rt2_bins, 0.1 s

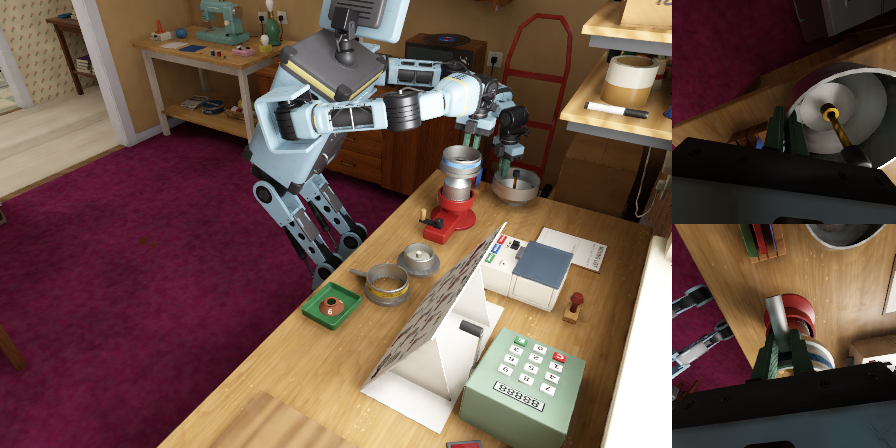R 542 31 975, -3 -7 -100, 99 -14 -2, 17. L 637 209 830, 0 0 -100, 73 -68 0, 4. Base. Camera 790 -1383 1687, -38 72 -58, 90 44 -3

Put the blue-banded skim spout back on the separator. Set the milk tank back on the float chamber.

0 128 128 117 128 128 128 237 128 128 128 128 128 128 255 128 128 128
